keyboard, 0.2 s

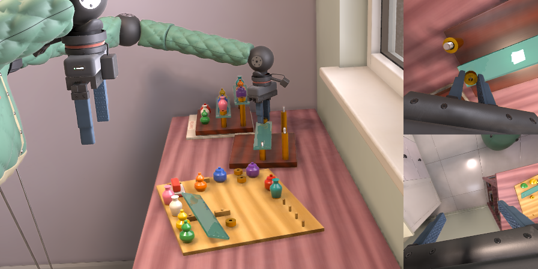R -194 283 945, 0 100 0, 4 0 100, 110. L 170 617 2002, 0 100 0, -67 0 -74, 25. Base. Camera 1463, -2 31 95, 100 7 0

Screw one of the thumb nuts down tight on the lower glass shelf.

L> e3 x18
